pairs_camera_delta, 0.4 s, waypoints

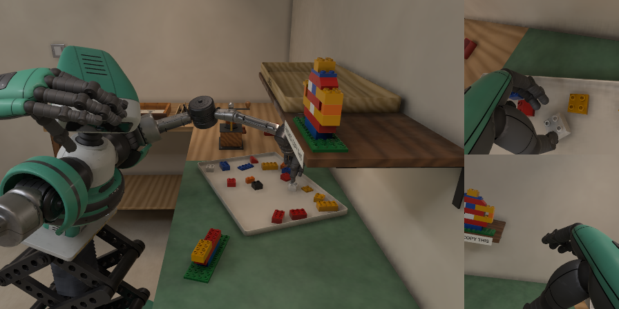R -195 -39 494, 64 54 55, 77 -43 -48, 96, tips 15 -12 123, 21 106 124, 4 106 125, -13 107 122, -28 104 102. L 228 77 1279, -1 92 40, -45 35 -82, 40, tips 15 -20 124, 23 -74 125, 6 -75 126, -10 -40 66, -21 -39 60. Base. Camera 621, 1 -92 -39

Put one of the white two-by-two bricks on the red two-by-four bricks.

R: position x=+0 y=+0 z=+0 rotation rx=-0.1 ry=+0.0 rz=+0.0 index index_x=+0 index_y=+0 index_z=+0 middle middle_x=+0 middle_y=+0 middle_z=+0 ring ring_x=+0 ring_y=+0 ring_z=+0 | L: position x=+6 y=+24 z=+0 rotation rx=+0.0 ry=+4.1 rz=+1.8 grip=-11 thumb thumb_x=+0 thumb_y=-5 thumb_z=-1 index index_x=+0 index_y=+3 index_z=+0 middle middle_x=+0 middle_y=+4 middle_z=+0 ring ring_x=+0 ring_y=+0 ring_z=-1 little little_x=+0 little_y=+0 little_z=+0 | base forward=+0 left=+0 turn_left=+0.0
